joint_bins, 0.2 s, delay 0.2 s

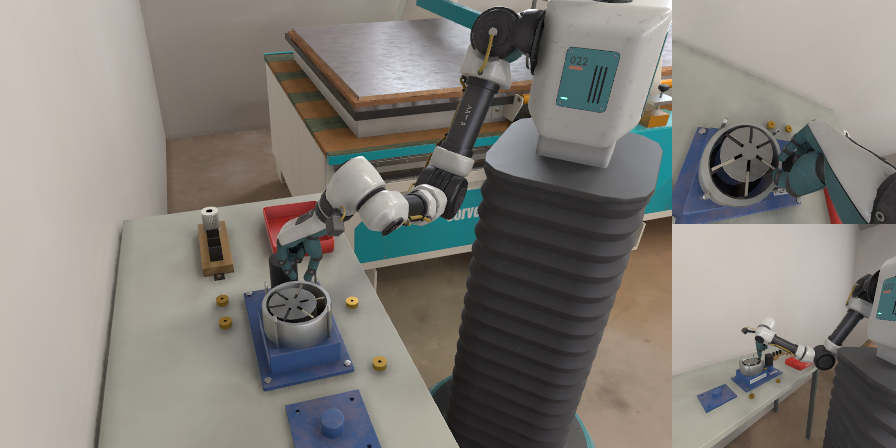R joints 19 8 96 -27 -99 60, 470 -371 145, 0 0 -100, 34 -94 0, 4, tips 15 33 124, 16 60 125, 6 44 73, -10 40 65, -22 39 59. Torso joints 457. Base. Camera 1114 103 754, -72 -44 -53, -52 86 -1

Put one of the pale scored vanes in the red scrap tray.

127 128 126 128 131 130 9 128 128 128 128 128 128 128 128 128 128 128 127 128 128 128 128 128 128 128
